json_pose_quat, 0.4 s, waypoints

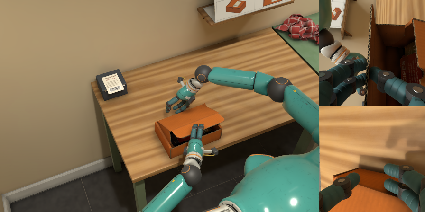R 640 12 91, 19 49 -85, 3 -87 -50, 31, tips 0 -25 145, 12 24 147, -12 24 146. L 439 13 176, 74 -64 -20, -25 2 -97, 0, tips 0 4 143, 12 -11 145, -12 -10 146. Base. Camera -251 552 1364, 57 -30 -77, -49 -87 -2
{"right": {"position": [0.640, 0.012, 0.091], "rotation": [0.258, -0.961, 0.012, -0.095], "gripper": 0.031, "thumb": [0.000, -0.025, 0.145], "index": [0.012, 0.024, 0.147], "middle": [-0.012, 0.024, 0.146]}, "left": {"position": [0.439, 0.013, 0.176], "rotation": [0.218, -0.373, 0.680, -0.593], "gripper": 0.000, "thumb": [0.000, 0.004, 0.143], "index": [0.012, -0.011, 0.145], "middle": [-0.012, -0.010, 0.146]}, "base": [0.000, 0.000, 0.000]}

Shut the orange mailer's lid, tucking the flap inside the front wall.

{"right": {"position": [0.638, 0.012, 0.091], "rotation": [0.258, -0.962, 0.012, -0.093], "index": [0.012, 0.024, 0.146]}, "left": {"position": [0.441, 0.013, 0.171], "rotation": [0.266, -0.329, 0.657, -0.624], "thumb": [0.000, -0.014, 0.133], "index": [0.012, 0.004, 0.139], "middle": [-0.012, 0.009, 0.137]}}
